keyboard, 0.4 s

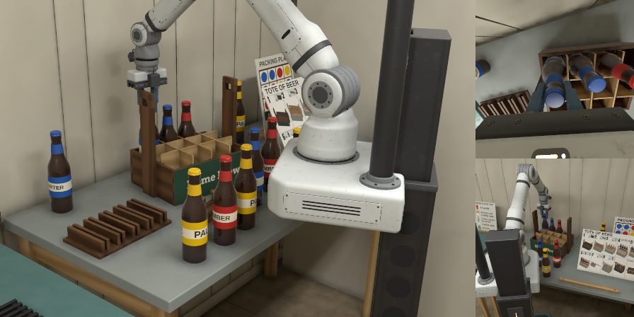R -257 492 1703, 0 100 0, 74 0 67, 31. Base. Camera 733, 1 35 94, 100 -2 0

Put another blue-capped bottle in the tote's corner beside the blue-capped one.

> f25 s1 x30
